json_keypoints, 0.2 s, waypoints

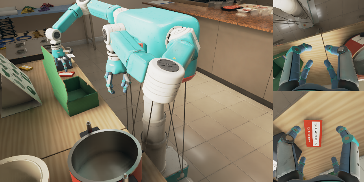R 411 -475 65, -1 1 -100, 97 25 -1, 119, tips 0 -66 123, 66 0 124, 0 66 123, -66 0 124. L 293 197 197, 2 -2 -100, -49 87 -3, 50, tips 0 32 123, 32 0 123, 0 -32 123, -32 0 123. Base. Camera 563 896 607, -39 -77 -50, -88 47 -4
{"right": {"points": [413.0, -475.3, 184.6, 344.4, -491.7, 65.4, 478.6, -457.4, 63.8], "thumb": [0.0, -66.0, 123.3], "index": [65.8, 0.0, 123.6], "middle": [0.0, 65.9, 123.1], "ring": [-66.2, 0.0, 123.6]}, "left": {"points": [291.4, 200.1, 317.2, 276.1, 227.8, 196.2, 310.5, 166.6, 198.2], "thumb": [0.0, 31.9, 123.2], "index": [31.9, 0.0, 122.9], "middle": [0.0, -31.7, 123.0], "ring": [-31.6, 0.0, 123.0]}, "base": [0.0, 0.0, 0.000]}

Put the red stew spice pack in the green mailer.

{"right": {"points": [403.3, -480.6, 169.2, 339.0, -496.0, 49.9, 464.7, -463.8, 48.5], "thumb": [0.0, -61.0, 123.3], "index": [61.9, 0.0, 123.6], "middle": [0.0, 60.9, 123.1], "ring": [-62.2, 0.0, 123.6]}, "left": {"points": [291.6, 200.1, 317.1, 276.1, 228.1, 196.1, 310.9, 166.4, 198.2], "thumb": [0.0, 32.0, 123.2], "index": [32.4, 0.0, 123.5], "middle": [0.0, -31.8, 123.0], "ring": [-31.7, 0.0, 122.9]}}
